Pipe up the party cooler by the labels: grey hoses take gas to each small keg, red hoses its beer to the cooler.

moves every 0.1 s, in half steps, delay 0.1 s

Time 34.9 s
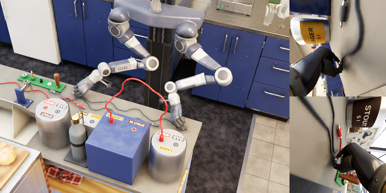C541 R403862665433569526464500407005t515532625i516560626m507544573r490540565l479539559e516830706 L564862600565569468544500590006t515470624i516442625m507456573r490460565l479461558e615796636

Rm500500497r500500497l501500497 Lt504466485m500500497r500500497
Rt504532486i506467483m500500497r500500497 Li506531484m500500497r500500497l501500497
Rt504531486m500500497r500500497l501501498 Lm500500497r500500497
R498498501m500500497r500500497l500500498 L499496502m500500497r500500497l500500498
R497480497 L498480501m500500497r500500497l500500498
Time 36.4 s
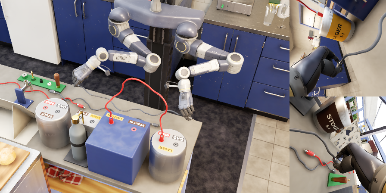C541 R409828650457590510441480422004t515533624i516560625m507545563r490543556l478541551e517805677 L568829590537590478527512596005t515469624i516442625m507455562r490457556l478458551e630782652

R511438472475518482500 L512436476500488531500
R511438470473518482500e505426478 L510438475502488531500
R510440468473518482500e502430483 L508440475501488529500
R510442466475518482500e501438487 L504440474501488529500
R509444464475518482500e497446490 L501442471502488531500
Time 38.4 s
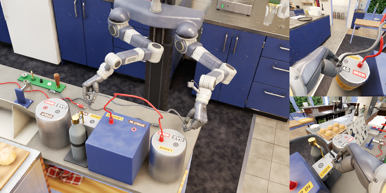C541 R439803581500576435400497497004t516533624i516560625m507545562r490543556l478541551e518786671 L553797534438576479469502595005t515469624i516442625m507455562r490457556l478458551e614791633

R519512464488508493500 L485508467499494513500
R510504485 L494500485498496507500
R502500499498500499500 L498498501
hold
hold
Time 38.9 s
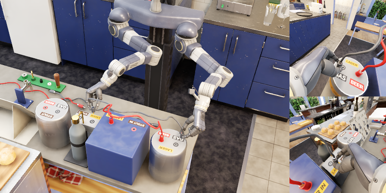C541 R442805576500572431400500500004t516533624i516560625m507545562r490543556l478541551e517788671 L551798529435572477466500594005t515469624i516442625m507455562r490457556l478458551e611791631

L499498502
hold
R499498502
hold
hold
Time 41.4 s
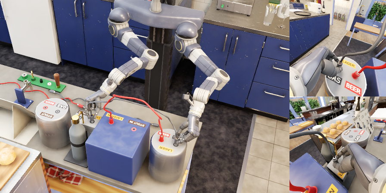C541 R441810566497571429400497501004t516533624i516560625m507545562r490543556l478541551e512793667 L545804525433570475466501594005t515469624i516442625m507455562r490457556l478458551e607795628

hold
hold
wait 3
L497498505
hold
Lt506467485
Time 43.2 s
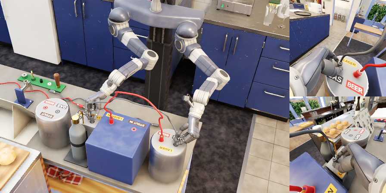C541 R441813567497570429400497501004t518533624i516559625m507545562r490543556l478541551e511794667 L545806525433570474466502594005t517468624i516441625m507455562r490457556l478458551e607796629

R500496500 L495494503
hold
hold
hold
hold
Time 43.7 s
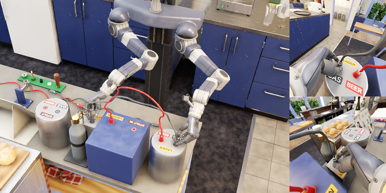C541 R441812566497571430400497501004t517533624i516560625m507545562r490543556l478541551e512794667 L545806525433570475466501594005t516468624i516441625m507455562r490457556l478458551e607795629

Rt501524491i505474489 Lt503475491i505525489
R501496504t500508498i501491497 L499494504t501491498i501509497
R501492504t500499500i500501500 L499490504t500501500i500499500
R499488502t501498500i500502500 L497488505t501501500i500498500
R498480501t501497500i500503500 L497480505500500500500t501502500i500497500
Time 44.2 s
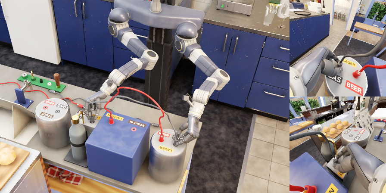C541 R441811566498571429400497501008t516531624i515562626m507545562r490543556l478541551e512793667 L545805525433570475466501594009t515471624i515439626m507455562r490457556l478458551e607795629

R498476501501500498500t501497500i500503500 L499476504501500498500t501504499i500497499
R498478499503500495500t500495500i500505500m500499505r500498504l500500503 L499478502503500497500t500505500i500493500m500501505r500502504l500502504
R498480499t499497500m500499504l500499503e493474487 L497480503t499503500i499495500m500501504r500501503l500501503
R498488501501500498500m500499508r500498507l501498506e496482493 L497488503501500498500t499501500m500501507r500502506l501502505
Rt499500500r500499504l500499503 Lt499499500m500502505r500501504l500500503
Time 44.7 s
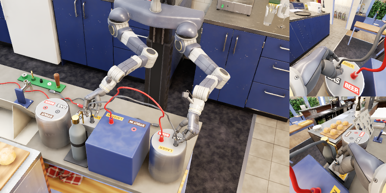C541 R441806565499572430400500501015t516526624i515567626m507544567r490541559l478541554e511789665 L544800526434572477466500594016t516475624i515432626m507456566r490458559l478460554e606792627

Rm499500505r500500504l500500503 Lm500502504r500500504l500500503
Rr500500502l500500502 Lm499500502r500500502l500500502
Rt500505500i500495500m500500503r500499503l501499503 Lt500496500i500505500m499498504r500501503l501501503
R499502502i500494500 L499500504t500495500i501506500
R501504504498498501500t499505500i500493500 L502502506498500501500i501506500m500499502
Rt499504500i500493500 Lt500496500i501506500
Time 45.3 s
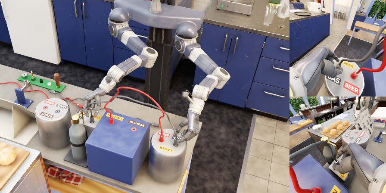C541 R441806565499572431400500501008t516530624i516563626m507543574r490540566l479539559e511789665 L545800526435572477466500594009t515470624i515437626m506456574r490460566l479461559e607792628

Rt500504500i501493500 Lt500496500i500506500
R499498502t500505500i501493500 Lt500496500i500506500
Rt500505500i500496500 Lt500496500i501506500
Rt500501500i500496499 Lt500496500i500501499
Rt501511497i502486496m500500498r500501499l500500499 Lt500496499i501507498
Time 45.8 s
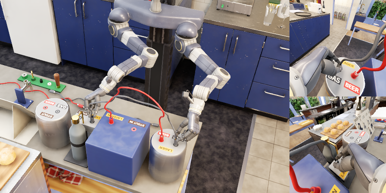C541 R441807565500572430400500500001t515534625i516557627m507543574r490540566l479539559e511789665 L545800526435572476466500594001t515466625i516443627m506456574r490460566l479461560e607792628

Rt502519493i504478492m500500497r500500497l500500497 L497500503t501488496i502514495m500500497r500499498l500500498
Rt503524491i505474489m500500497l501500497 Lt501485494i503518493r500500497l501500497
Ri505475489m500500497r500500497l501501497 Lt501490497i502512496m500500497r500500497
Rm500500497r500500497l501501497 Lm500500497r500500497l501499497
Rm500500497r500500497 Lm500500497r500500497
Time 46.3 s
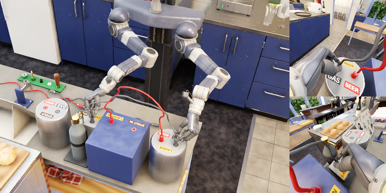C541 R441807565500572430400500500000t515535625i516554626m507543570r490540562l479539556e511789665 L545800526435572476466500594000t515465624i516445626m506456571r490460563l479461557e607792628

R497502505t503525491m500500497r500500497l500500498 L501502502t501489497i502513496m500500497r500500497l500500498
R493510506 L501510498t501487496i503515495m500500497r500500497l500500498
R495540503t502525490m500500497r500501497l500501498 L501538496t501484494i503517493m500500497l500500498
R495568497 L500566494t501481493i503519492m500500497r500499498l500499498e495528505
R495566495i505475489m500500497 L500566494t500479492i503520491m500500497l500499498
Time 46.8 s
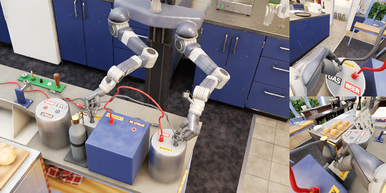C541 R440809566499570429400499500000t517535625i516554626m507543566r490541558l479540552e511792666 L545802525433570475466502594000t518466624i517446626m506456566r491460558l479460553e606794628

R496558493m500501498r499501499l500501499 L494558491t499477492i503522490m500499498r499499498
R499556490 L492556492m500499498l500499499
R501556487 L490556494r499499499
R500556485m500501499r500501499 L489554490r500498499
R498550486 L489550489
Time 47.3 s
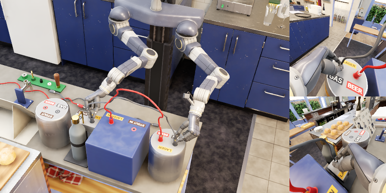C541 R440809566499568427400498500000t519535625i517554626m507544563r490542557l478542551e510793666 L545803526433569473466504594000t520465624i519446626m506455562r490458556l478459551e606795628

R498522492 L492522492
R499496496e506476498 L495494495
R499490498 L495490497
L498492501
hold
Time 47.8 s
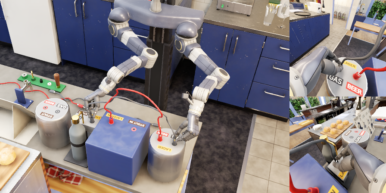C541 R440808566500572430400500500000t517535625i516554626m507545563r490542556l478542551e511790665 L544802525434572477467500594000t518467625i518448625m506455562r490457556l478458551e606793627

Li503521490
hold
hold
R499494504
R499492504
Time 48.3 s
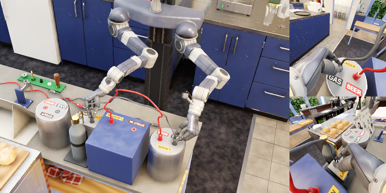C541 R440808566500572430400500500000t517535625i516554626m507545563r490542556l478542551e511789665 L544802526435572477467500594000t517467625i517448625m506455562r490457556l478458551e606792628

hold
hold
hold
hold
R501494502t501521492i504478491m500500501r500501500 L500494500t500478492i503517492m500500501
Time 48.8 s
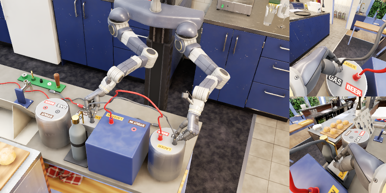C541 R441808566500572430400500500000t516535625i516554626m507545563r490542556l478542551e511789666 L545802526435572477467500594001t516467625i517449625m506455562r490457556l478458551e607792628

R501492504t500506497i501495497m500499505r500499502l501499503 L504494501t500492496i501501498m500502503r500500503l501501503
R501488520500500500500t499487500i499516500m500498508r500498506 L518488506t499511499i499480501m500500506r500504505
R503484541t500479500i499525499m500500506l500499505 L537484515t499518499i497471500m500502508r500503508l501502507
R503486559504498501500t500478500i499526499m500500503l500499503 L550480532500502494500t499520500m500500505
R508486568509494504500t500488500i499513499m500500502r500500502e534486526 L550480549500504485500t500511500m500500506r500500504e538486527
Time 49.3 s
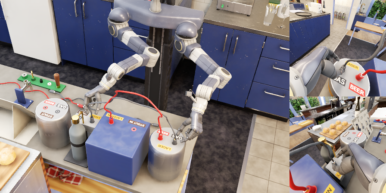C541 R441805573500572431400499499029t515517625i515577626m507544570r490540562l478540556e515788669 L552800529436573477467500594028t515483624i515423625m506457571r490460564l479461558e611792631

R511488572515486509500i500503500m500499504r500500502l500500502e535480530 L540480564500508475500i500497500l500500502e543476530
R515490571522480511500r500500502l500500502e533484531 L528484573500510467500r500500501e539474531
R516490568524478512500r500500502e529484530 L522486577501512465500e534470528
R518488568523478515500r500500502l500500501e529482532 L521486577501512465500
R517490566523478515500 L517490578501512465500t500499500
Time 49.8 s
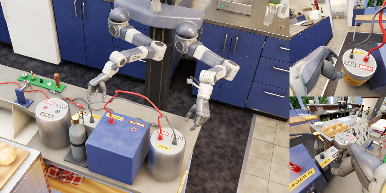C541 R445802590502583444402491483034t515513625i515580626m507543574r490540565l478540558e523784676 L561796546455587482476508597034t515487624i515420625m506456575r490460566l479461560e620786639

R511494565523476515500r500500501l501500501 L510494578501512465500
R502502564524476514500 L499500575501512465500
R494506562524478514500e513488517 L486510572501512465500e511462511
R480514559523478515500l500499501e504486507 L471520570503512464500
R472520557523476515500e500488500 L460528567501512465500
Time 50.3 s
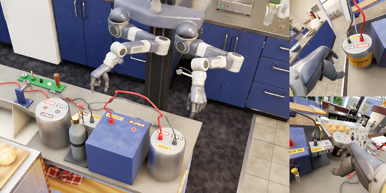C541 R446802608500593463410484459034t515513625i515580626m507543574r490540566l479540559e529781684 L562798567486598485490513599033t515487624i515420625m506456575r490460566l479461560e627778646

R461528554523478515500e491494488 L445538564501512465500
R450534553523478515500e484500477 L436544564501510465500
R443540550524476514500e477502469 L430548562501510465500
R439544551524476514500e471510462 L426552563501512465500
R439546551523478515500e469516463 L426552563501512465500
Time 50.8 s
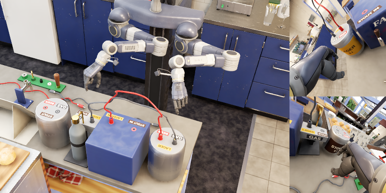C541 R431813625491599486426484435034t515513625i515580626m507543574r490540566l479539560e525780677 L545811586521597486507513599033t515487624i515420625m506456575r490460566l479461560e614767632

R441546549523478515500 L428554563501512465500
R444548546523476515500 L431556560501512465500
R447556543523476515500 L434564557501510465500e363484445
R456566537523478515500 L441572551501510465500e352464463
R468574527523478515500 L451578542501512465500e354478479
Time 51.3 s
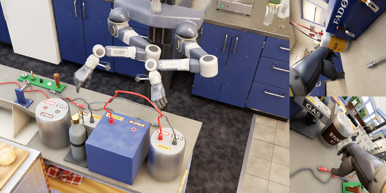C541 R416829637478598504444491418034t515513625i515580626m507543574r490540566l479539560e515790669 L528829601551584482521508597033t515487624i515420625m506456575r490460566l479461560e578762616

R484580517522478513500 L470588529502510468500e385516487
R496582507518480512500 L485592514501510473500e414546494
R501568502513486511500 L495576505501508479500e445546496
R502546499510490508500 L499550502501504487500
R502522501 L501526502500502494500
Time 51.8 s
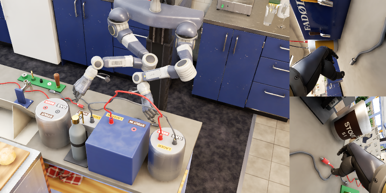C541 R413847639467593514458499409034t515513625i515580626m507543574r490540566l479539560e513804672 L524848604568570479529501596033t515487624i515420625m506456575r490460566l479461560e558769614

hold
hold
hold
hold
hold
R502500499
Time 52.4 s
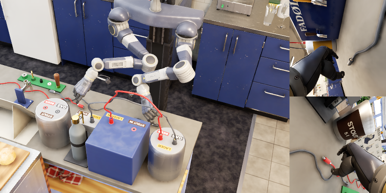C541 R413849639466593515459500409034t515513625i515580626m507543574r490540566l479539560e513806674 L524850604569569478530500595033t515487624i515420625m506456575r490460566l479461560e556771613

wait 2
R501500502
hold
R499502502t500504500i500496500 L500502500t500496500i500504500
R499518502498500494500t500505500i500495500 L501516502500502500500t500495500i500505500
R499534502496500491500t500505500i500495500 L501532502i500505500
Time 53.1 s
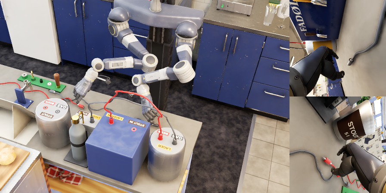C541 R414851639468594514459500409029t515516625i515577626m507543574r490540566l479539560e512806674 L524852604568569478530500595029t516484624i515423625m506456575r490460566l479461560e556772613

R499540502495500489500t500504500i500494500 L499538502500502500500t500496500i500505500
R497538505495500489500t500504500i500494500e483512490 L499538502500502500500t500496500i500504500
R499532504t500505500i500494500e490508494 L499532502500502500500i500504500e490516501
R501524502t500505500i500494500 L501522502t499496500i499504500
R501514502t500505500i500494500 L501512502t499496500i499504500
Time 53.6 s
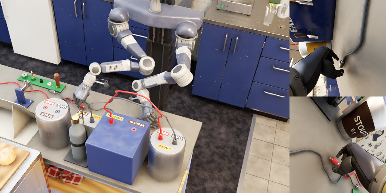C541 R414860639475596512459500409020t515522625i515569626m507543574r490540566l479539560e510809672 L524861604568569477532500595021t516479624i515429625m506456575r490460566l479461560e554778614

R501508502t500505500i500494500 L501508504t500496500i500505500
Rt500505500i500494500 Lt500496500i500505500
Rt500506500i500493500 Lt500496500i500505500
Rt500506500i501493500 L500498500t500496500i500505500
Rt500501499i501496499 Lt500496500i501505500
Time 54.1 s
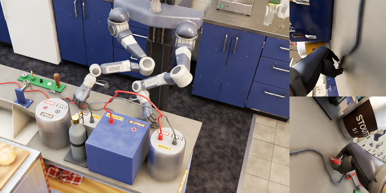C541 R414862639474596512459500409008t515529625i515560626m507543574r490540566l479539560e510810673 L524862604568569477532500595011t515472624i515437626m506456574r490460566l479461560e553779614

Rt501513496i502486495m500500499r500500499l500501498 Lt500496500i501505500
Rt503526490i505475488m500500497r500500497l501500497 Lt500496500i501505500
Rt504535485i506468483l501500497 Lt501494498i501507498m500500499
Rm500500497r500500497l501500497 Lt502481493i503519492m500500497r500499498l500500498
Rm500500497r500500497 Lt503470487i505529485r500500497
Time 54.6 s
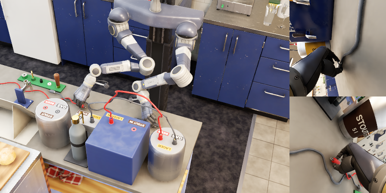C541 R414862639474596512459500409005t515531624i516558625m507543571r490540563l479539556e510810673 L524862604568569477532500595006t515470624i516441625m506456573r490460565l479461559e553779614

Ri506469483m500500497r500500497l500500498 Lt504468486i506530484m500500497r500500497l501500497
Rm500500497r500500497l500500498 Lt504468486i506530484m500500497r500500497
Lm500500497r500500497l501499498
R501496502t505533485m500500497r500501497l500501498 L501496502m500500497r500500497l500500498
R502480506499500498500 L506480500m500500497r500500497l500500498
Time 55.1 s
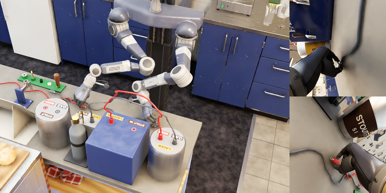C541 R414861639474596512459500409005t515531624i516558625m507543567r491540559l479540553e510810673 L524862604568570477532500595005t516469624i516442625m506456569r490460560l479460555e553779614

R503464512t505533486m500500497l500501498 L514464496
R514466536499500496500r499501499 L526460489m500500497r500499498l500499498
R528478559496498493500e515496510 L538464480499502498500e540460496
R533490570495496489500m500501499r500501499l500501499e514502513 L548476471m500500497r500499498l500499498e548462502
R533498570495496489500e510508514 L556488462499502498500e554468502
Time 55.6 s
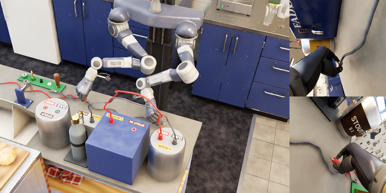C541 R419855650480598509460500408005t515531624i516558625m507544564r490542557l478541551e512809675 L532853599568569476533500594005t516469624i516442625m507456564r490459557l479459552e563770613

R528502559496496493500e507508513 L562494459499502496500e557472504
R520502542498498494500r499501499 L562496459497504497500m500499499r499499499l500499499
R510500522 L562496459e573494510
L562496461499502498500e588512514
L564496462499502498500e590518520
